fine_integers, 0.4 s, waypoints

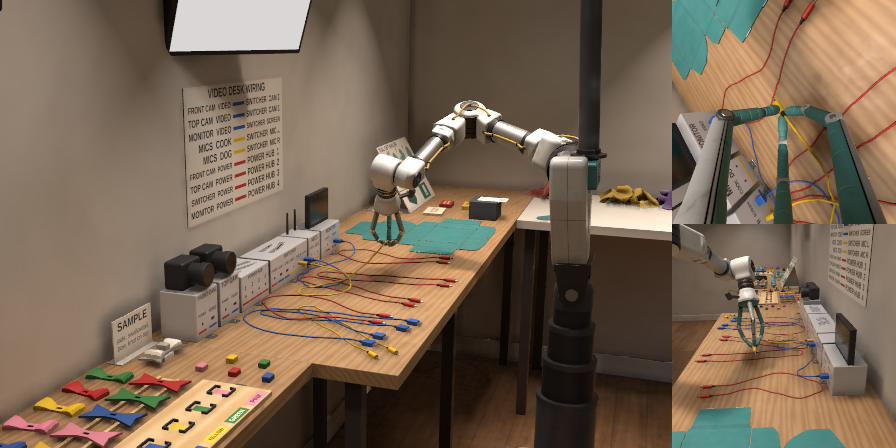R 579 -212 93, 11 -50 -86, -19 84 -52, 7, tips 0 -14 200, 7 4 200, -7 2 199. Base. Camera -155 2176 717, 35 -91 -22, -93 -36 0
57859,-21186,9300,-3262,29515,-8192,667,0,-1386,20030,668,411,20049,-729,176,19923,0,0,0

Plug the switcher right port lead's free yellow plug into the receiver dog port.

66528,-21625,9079,-13281,22598,-8823,0,0,-716,19837,220,-327,19778,-466,-156,19775,-5,-1,-2
